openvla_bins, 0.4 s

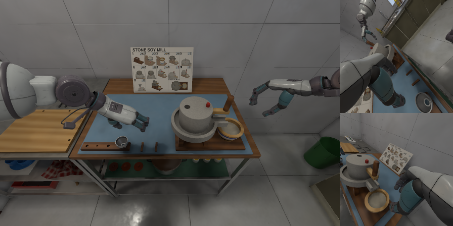R 382 -26 592, -29 67 69, -48 -72 50, 44, tips 21 26 153, 29 91 155, 6 90 154. L -165 59 595, 2 46 89, -100 -4 5, 80, tips 21 -7 153, 30 -108 155, 6 -108 154. Base. Head 0 46. Camera 632, 0 -70 -72

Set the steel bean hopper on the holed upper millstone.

128 128 128 128 128 128 95 128 128 128 128 128 128 128 128 128 86 157 150 129 116 118 172 128 128 128 128 128 128 128 128 128 128 128 128 128 128
